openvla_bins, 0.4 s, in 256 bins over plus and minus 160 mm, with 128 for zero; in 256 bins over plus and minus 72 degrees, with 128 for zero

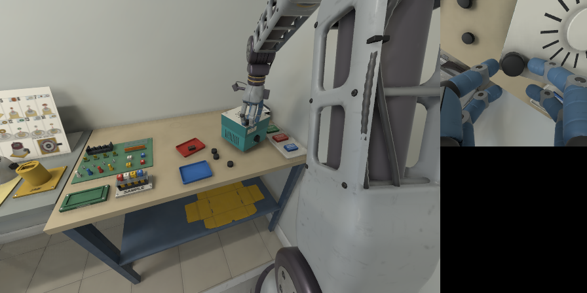R 125 -105 657, 0 78 62, 51 -54 67, 33, tips 19 -24 147, 18 25 147, -18 23 147, -18 -23 146. Base. Head -19 39. Camera 503, 0 -78 -63

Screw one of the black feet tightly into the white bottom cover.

128 121 138 128 58 72 65 128 128 128 128 128 128 128 128 128 128 128 128 128 128 128 128 128
